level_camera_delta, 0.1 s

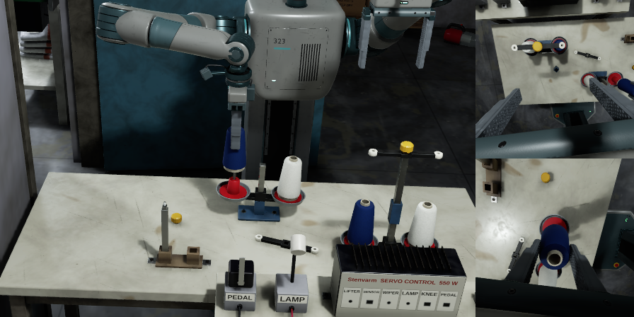R 31 924 1690, 0 100 0, 2 0 100, 53. L 385 631 1554, 0 100 0, -100 0 -9, 128. Base. Camera 1169, 2 50 86, 100 -4 0

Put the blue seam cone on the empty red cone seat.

R500519498500500500494 L500500500 B500500500
